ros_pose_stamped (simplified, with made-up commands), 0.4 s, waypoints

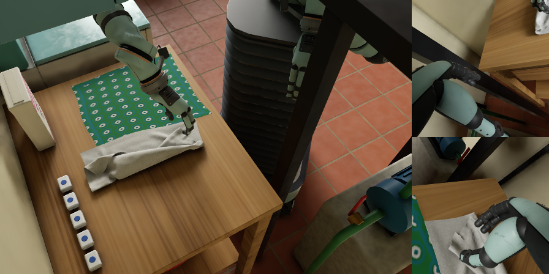R 404 -193 53, 0 0 -100, 40 91 0, 40, tips 13 13 104, 18 65 105, 3 65 105. L 276 51 144, 0 0 -100, -100 0 0, 81, tips 13 10 103, 18 -89 104, 3 -89 105. Camera 904 21 783, -54 -16 -83, -28 96 0
right_pose: {position: {x: 0.4044, y: -0.1925, z: 0.0526}, orientation: {x: -0.207, y: -0.978, z: -0.002, w: 0.002}}
right_gripper: {position: 0.0399}
right_thumb: {thumb_x: 0.0129, thumb_y: 0.0129, thumb_z: 0.1044}
right_index: {index_x: 0.0178, index_y: 0.0655, index_z: 0.1052}
right_middle: {middle_x: 0.0031, middle_y: 0.0654, middle_z: 0.1052}
left_pose: {position: {x: 0.2757, y: 0.0513, z: 0.1445}, orientation: {x: -0.708, y: 0.706, z: 0.002, w: 0.000}}
left_gripper: {position: 0.0806}
left_thumb: {thumb_x: 0.0127, thumb_y: 0.0103, thumb_z: 0.1033}
left_index: {index_x: 0.0178, index_y: -0.0890, index_z: 0.1043}
left_middle: {middle_x: 0.0034, middle_y: -0.0895, middle_z: 0.1053}

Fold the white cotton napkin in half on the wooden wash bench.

right_pose: {position: {x: 0.3988, y: -0.1935, z: 0.0143}, orientation: {x: -0.242, y: -0.970, z: -0.007, w: -0.005}}
right_gripper: {position: 0.0402}
right_thumb: {thumb_x: 0.0124, thumb_y: 0.0128, thumb_z: 0.1038}
right_index: {index_x: 0.0179, index_y: 0.0662, index_z: 0.1044}
right_middle: {middle_x: 0.0032, middle_y: 0.0658, middle_z: 0.1049}
left_pose: {position: {x: 0.2755, y: 0.0513, z: 0.1445}, orientation: {x: -0.708, y: 0.706, z: 0.001, w: 0.000}}
